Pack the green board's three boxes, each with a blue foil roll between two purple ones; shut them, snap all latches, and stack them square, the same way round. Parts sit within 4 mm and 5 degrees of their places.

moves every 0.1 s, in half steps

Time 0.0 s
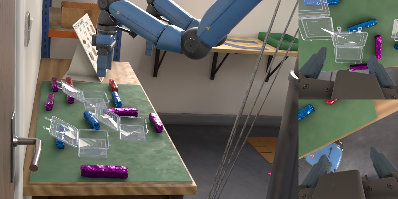C518 R510610744500600500508500600094e571575699 L472604624500600500508500600094e542565592

R500500500500500500497 L500500500500500500497
R496498500502492502500 L514506504
R490494500504478504500 L534514509500502500500
R484490500504462504500 L556526517500504500500
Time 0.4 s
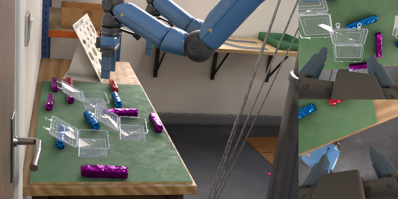C518 R508609744499600501501499600091e571575698 L475606625500600500509500600091e545567592

R478488502502450504497 L578538523500504500497
R476486502502442502500 L592544527500504500500
R474484500504438500497 L596546526500506500497
R472484500504436500500 L596546528
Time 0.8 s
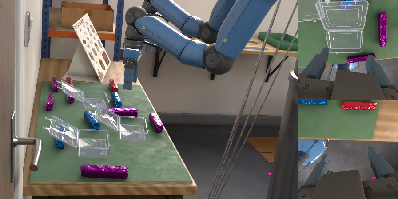C518 R502606744496600503453496588085e568573700 L497616632500600500513500599085e560574589

R472486500502436500497 L594546528500504500497
R472486500502436500500 L594546526500506498500
R472486500504436498497 L596546528502506498497
R474484502504438498500 L594544528502504500500
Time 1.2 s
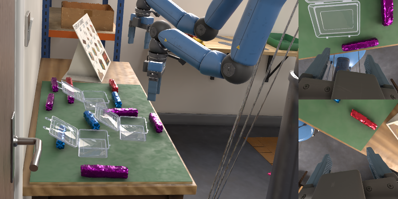C518 R496603745496600503417495555079e563570702 L519627638500600500517500599079e575579584

R476486502502440500497 L590544527500504500497
R478488500502450500500 L574536521500504500500
R484492500502464500497 L554526515500504498497
R490494500502480500500 L530514510
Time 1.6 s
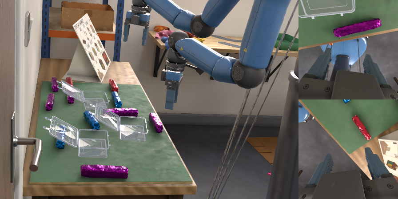C518 R492601745495600503403495524073e559568703 L533634642500600499520501598073e582580580

R496498498500492500497 L512506504502500500497
hold
R502500500500500500497 L500498500500500500497
hold
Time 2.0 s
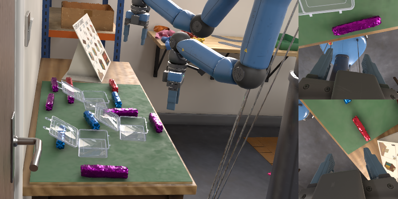C518 R492601745495600503403495522067e558568703 L534634643500600500520500598067e583580579

R500500500500500500497 L500500500500500500497
R500500500
R500498500500500500497 L500500498500500500497
hold
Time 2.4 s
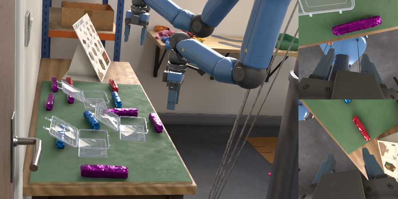C518 R492601745496600503403495522061e558568703 L534634643500600500520500598061e583580579

R500500500500502500497 L500498500500500500497 B501498502
B504492508
R500500500500500500497 L500500502500500500497 B508482517
R498502504 B513472528
